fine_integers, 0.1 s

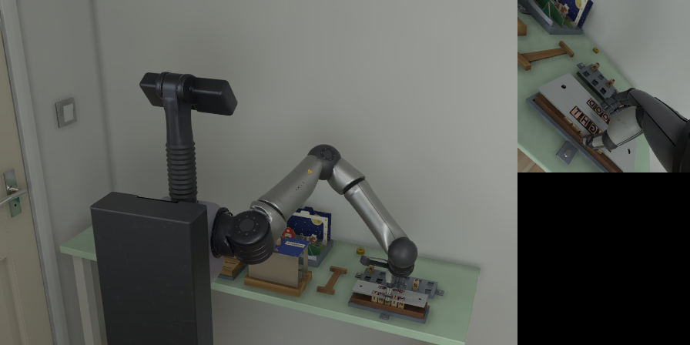R 308 -461 50, 0 13 -99, 100 -4 0, 53, tips 13 5 105, 17 71 105, 3 71 105, -10 70 102. Base. Camera -1073 -601 917, 87 32 -36, 34 -94 -1
30837,-46080,4988,-21953,-21103,-1415,5310,1283,499,10470,1740,7069,10530,303,7069,10510,-1017,7029,10174,0,0,0

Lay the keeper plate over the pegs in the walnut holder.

30933,-46067,4438,-21951,-21107,-1414,3838,1242,2316,10361,1733,6164,10463,316,6490,10401,-983,6744,10145,-13,-2,2
